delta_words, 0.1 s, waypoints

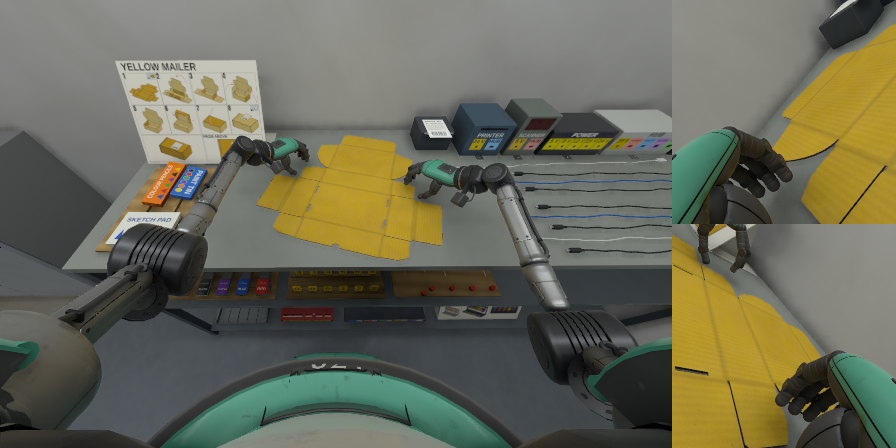R 242 485 497, -24 93 28, -61 -37 70, 43, tips 14 19 124, 21 77 125, 4 77 125, -12 77 122, -28 79 109. L -122 485 608, 24 92 30, -58 38 -72, 44, tips 16 -18 124, 21 -77 125, 4 -76 125, -12 -77 122, -28 -79 109. Base. Head 0 50. Camera 1360, 0 80 60, 100 0 0

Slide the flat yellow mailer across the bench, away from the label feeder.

R left 1 down 7 away 1 tipaway 0 open 9t502491501i500499500m500500500r500500500l500500500 L right 1 down 6 tipaway 0 open 3t499501500i500499500m500501500r500500500l500500500 B500499500 E501500
